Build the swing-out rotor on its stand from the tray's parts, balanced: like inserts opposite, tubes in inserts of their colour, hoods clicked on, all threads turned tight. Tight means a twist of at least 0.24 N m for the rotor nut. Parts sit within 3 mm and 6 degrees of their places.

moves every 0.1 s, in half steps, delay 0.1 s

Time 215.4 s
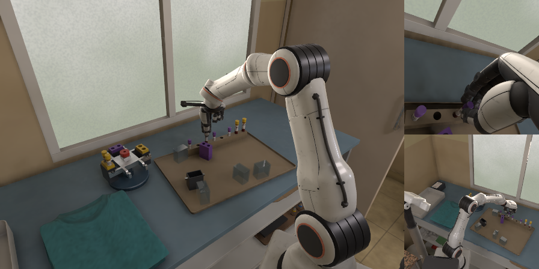C532 R510651503500600507500493600006t521552676i534580678m509579677r486558582l470559574e556544382

R441428473t501508497
R419452464t501509497r500502499
R406464458t502510497i499494498m500497498r499502499
R403476456
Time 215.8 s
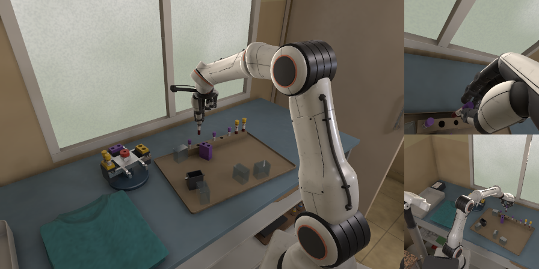C532 R499635498500600507500493600006t521552676i533580678m508579677r486560580l469560572e555542376

R403482456
R404486457
R404486457
R403484456500500500500
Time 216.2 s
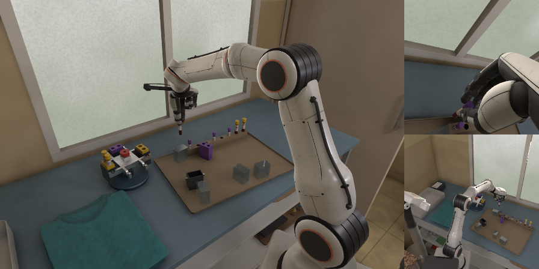C532 R478631489500600507500493600005t521553676i534580678m508578676r485561579l469560572e547543375

R403486456
R403486456
R404486457
R403486456499500502500
